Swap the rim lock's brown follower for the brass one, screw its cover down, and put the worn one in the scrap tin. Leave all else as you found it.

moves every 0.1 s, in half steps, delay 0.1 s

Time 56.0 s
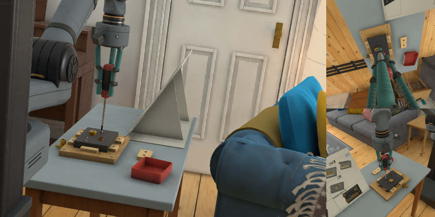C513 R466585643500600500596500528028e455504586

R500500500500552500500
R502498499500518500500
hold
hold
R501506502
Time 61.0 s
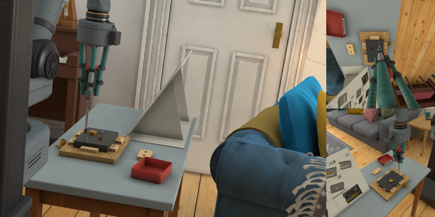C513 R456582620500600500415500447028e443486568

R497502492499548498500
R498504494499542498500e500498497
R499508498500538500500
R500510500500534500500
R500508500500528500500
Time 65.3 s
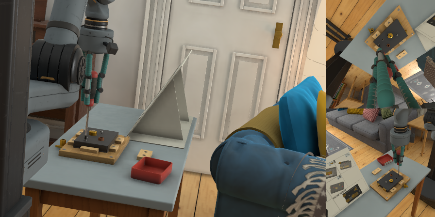C513 R456587620500600500502500600028e453489567

R502492499500482500500
R500490500500544500500
R500492500499594498500
R498498501499614498500
R500500503499616498500
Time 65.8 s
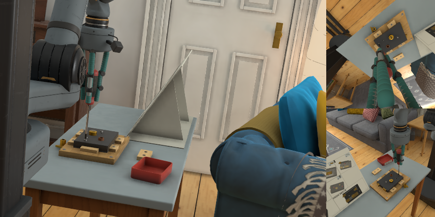C513 R457586620500600500509500600028e452489566

R501500502500616500500
R502500499500618500500e500500500
R502500499500618500500
R501500502499618498500
R498500501499618498500
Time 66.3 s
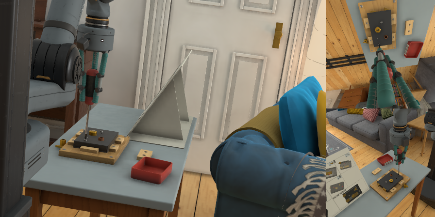C513 R457586621500600500593500536028e451488567

R500500500500616497500
R502498499502618499500
R502498499500620500500
R500500500499618498500
R500500500499618498500
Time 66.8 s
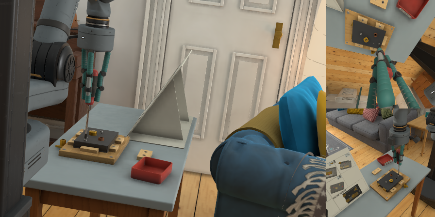C513 R457586620500600500573500432028e448487567

R500500500500616497500
R502500499500616497500
R499500498499618498500
R499500498500620500500
R499500498500618500500
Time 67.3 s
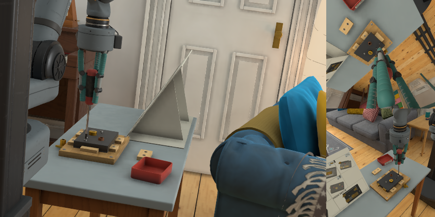C513 R457586620500600500470500405028e445487568

R499498498499618498500
R497498500499618498500e492500503
R498500501499608498500
R500500500499568498500
R500500500500524500500
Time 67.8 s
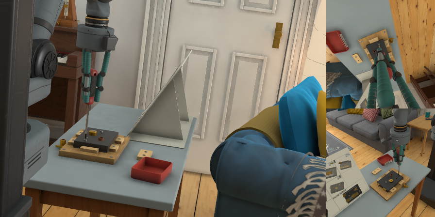C513 R457586620500600500401500484028e442487569

hold
hold
R500504497
R500510497
R499510498
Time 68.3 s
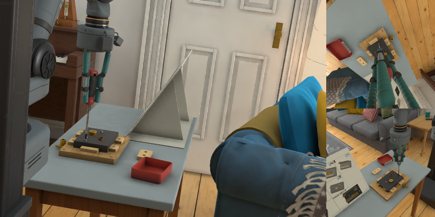C513 R457586620500600500400500494028e442487569

R502510499500492500500
R502510499500450500500
R503508500500406500500
R501508502500386500500
R501508502500382500500
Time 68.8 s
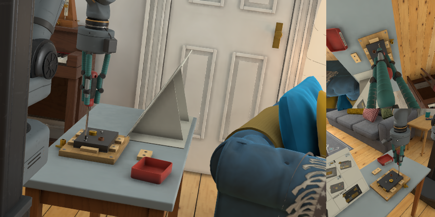C513 R457587620500600501409500459028e443487569

R500508500500380500500
R501508502500380500500
R501508502500380500500
R501508502500380500500
R500508500500380500500
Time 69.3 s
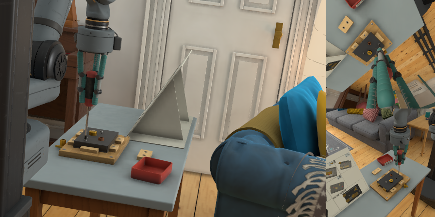C513 R457587620500600500497500400028e446487568

R501508502500380500500
R501508502498380501500
R501508502498380501500
R500508500500380500500
R499508498500380500500
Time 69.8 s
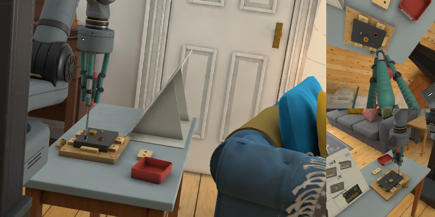C513 R457587621500600500589500454028e449488568

R500508500500380500500
R500508500498380501500
R500508500498380501500
R499508498500380500500
R500508497500380500500
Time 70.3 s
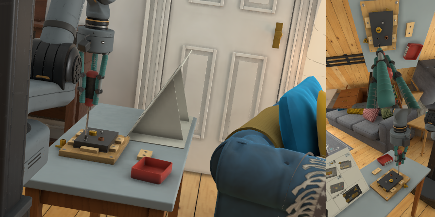C513 R457587620500600500580500560028e451489567

R500508497500380500500
R500508500497382500500
R500506500497388500500
R500500497499430498500
R500492497500482500500
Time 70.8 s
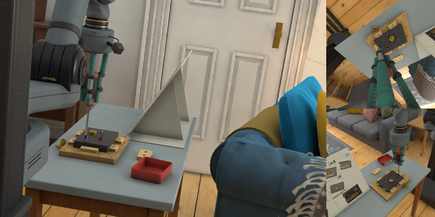C513 R457587620500600500483500599028e453489566

R502490499499544498500
R500492500497594500500
R500498503499614498500
R501500502499618498500
R500500500502618499500
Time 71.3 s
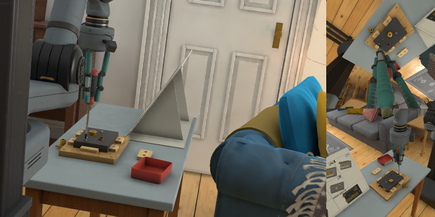C513 R457586620500600500530500595028e452489566

R500500500502618499500
R500500500500616500500
R501500502499618498500e500500503
R501500502499618498500
R502500499500618500500
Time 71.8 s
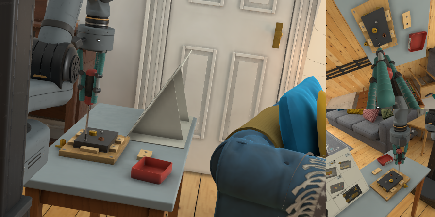C513 R457586620500600500599500514028e450488567

R499500498500616500500
R500498500500616500500
R502498499500618497500
R502500499500618497500
R500500500499618498500
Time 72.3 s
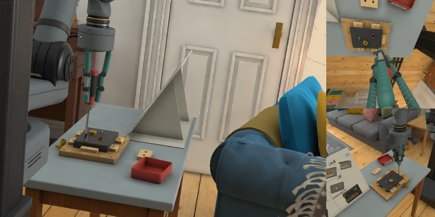C513 R457585620500600500556500417028e448487567

R499500498500618500500
R499500498499616498500
R499500498499618498500
R500500500499618498500
R500500500499618498500
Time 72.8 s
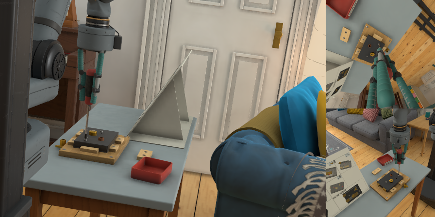C513 R457586620500600500449500414028e445487568

R497498500499616498500
R497498500500608497500
R500500500500568497500
R500500500500524500500
R500500500
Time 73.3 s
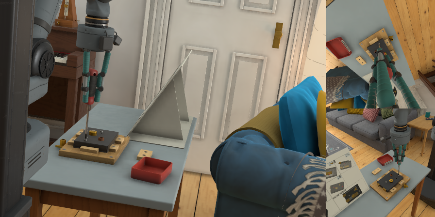C513 R457586620501600500400501493028e441487569

hold
R500500500500500500500
R500504500
R500510500
R498510501
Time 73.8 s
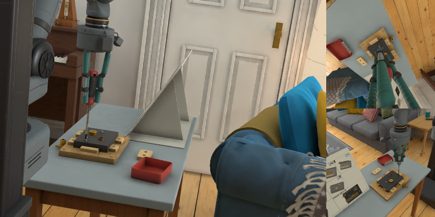C513 R457586620500600500400500494028e441487569

R500510500500492500500
R500510500500450500500
R501508502500406500500
R501508502500384500500
R503508500500382500500
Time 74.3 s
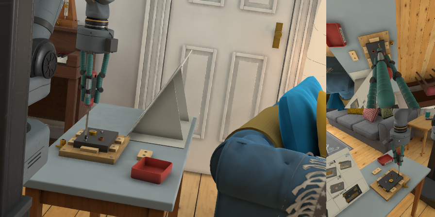C513 R457587620500600500414500449028e442487569

R501508502500380500500
R501508502500380500500
R501508502501380502500
R501508502501382502500
R501508502500380500500
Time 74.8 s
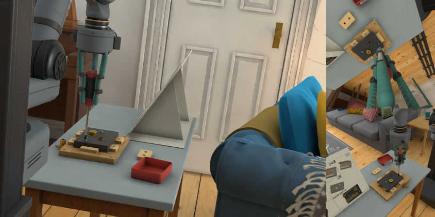C513 R457587620500600500508500400028e446487569

R500508503500380500500
R501508502498380501500
R501508502500380503500
R500508500501380502500
R499508498500380500500
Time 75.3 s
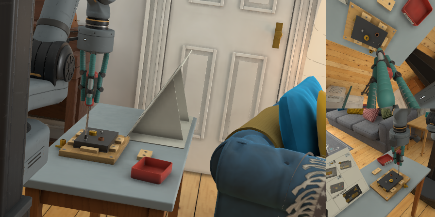C513 R457587620500600500594500465028e449488568

R498508501500382500500
R500508500498382501500
R500508500498380501500
R499508498500380500500
R499508498500380500500
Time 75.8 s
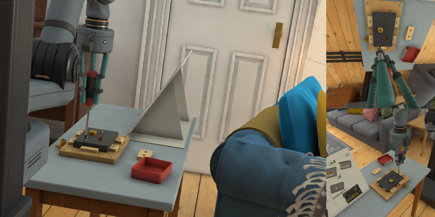C513 R457587621500600500572500569028e451488567

R502508499498380501500
R502508499498380501500
R500506497500390500500
R500500497500432500500
R500492500499484498500
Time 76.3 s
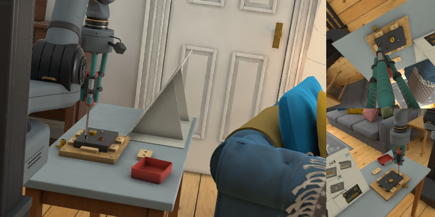C513 R457587620500600501477499597028e453489566

R500490500499544498500
R500492500499592498500
R500498500500612500500
R500500503500618500500e498500501
R501500502500616500500
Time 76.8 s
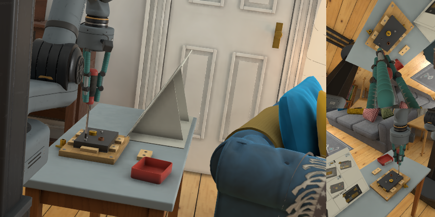C513 R457585620500600500541500591028e452488566

R502500499500616500500
R500500500500618500500
R500500500499620498500
R500500500499618498500
R500500500499616498500
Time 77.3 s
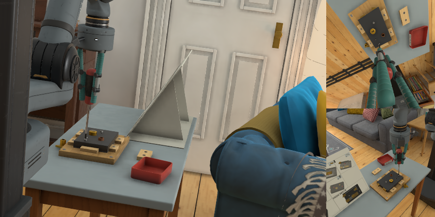C513 R457585620500600500600500503028e450488567

R500498500500618500500
R500498500502618499500
R500500500500618497500
R502500499499616498500
R502500499499618498500
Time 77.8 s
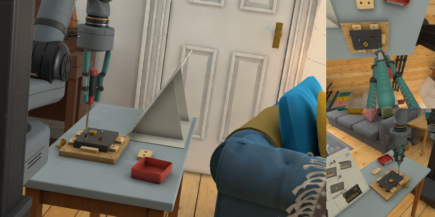C513 R457585620500600500546500411028e447487567

R500500500500618500500
R499500498499618498500
R499500498499616498500
R500500500500618497500
R500498500500618497500
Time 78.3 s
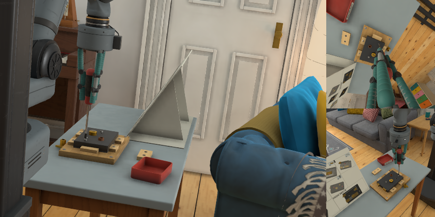C513 R457586620500600500440500420028e444487568

R499498498499618498500
R499500498500610500500
R500500500500568500500
R500500500499524498500
R500500500499504498500
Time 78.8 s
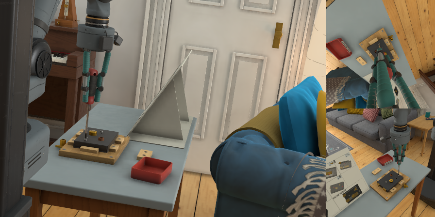C513 R457585620500600500400500494028e440487569

hold
R500500500
R500504500
R498510501
R498510501e510502503
R501508502501492502500
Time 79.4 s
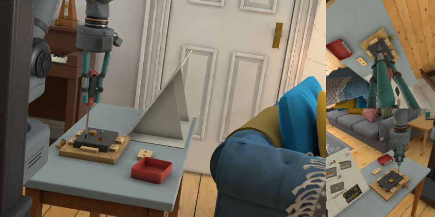C513 R457586620501600500400500494028e440487570

R503508500501452502500
R501508502501406502500
R501508502500384500500
R501508502500380500500
R501508502501380502500
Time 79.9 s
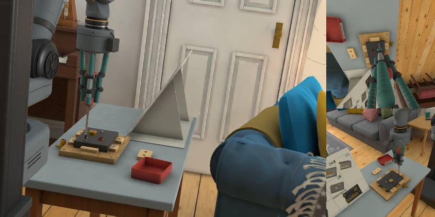C513 R457587620500600500420500440028e443487569

R502508503501380502500
R501508504501380502500
R500508503500380500500
R500508503501382502500
R500508503501380502500
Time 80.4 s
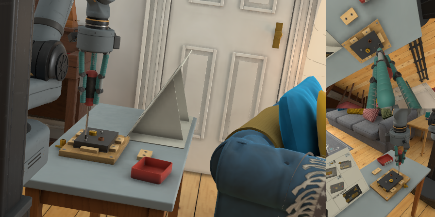C513 R457587620500600500520500402028e446488569

R500508503501380502500
R500508503501380502500
R500508503501380502500
R498508501501380502500
R498508501501380502500
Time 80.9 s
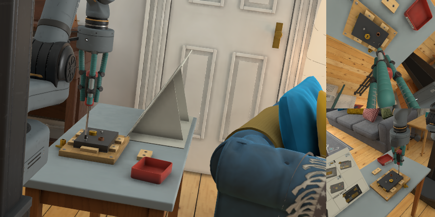C513 R457587621500600500597500475028e449488568

R498508501501380502500
R498508501500380500500
R498508501500380500500
R500508500500380503500
R500508500500380503500
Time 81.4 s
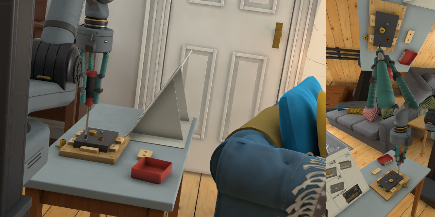C513 R456587621501600500565499576028e451489567

R500508500501382502500
R500506500500388500500
R500500500500430500500
R500492500500482500500
R500490500500544500500
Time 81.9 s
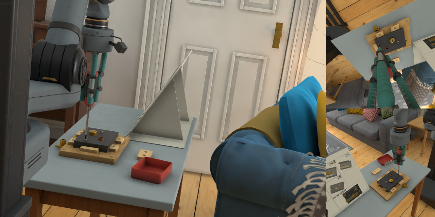C513 R457586620500600500474500597028e453489566

R500492500500594500500
R498498501499614498500
R500500503499616498500
R501500502499616498500
R500500500500618500500
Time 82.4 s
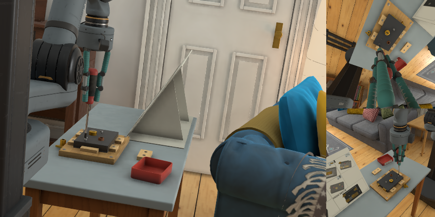C513 R457585621500600500551500586028e451488567

R500500500502618499500
R501500502499616498500
R500498500499616498500
R500500500499616498500e497498500
R502500499500618497500
